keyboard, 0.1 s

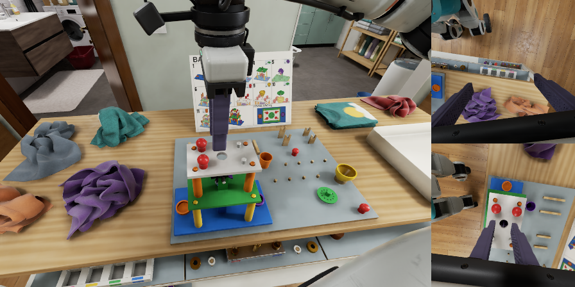R 4 237 274, -1 100 1, -13 -1 99, 33. L -407 166 20, 0 100 0, -91 0 -41, 128. Base. Head -24 43. Camera 520, 0 68 73, 100 0 0

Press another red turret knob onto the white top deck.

R> d17 f4 w14
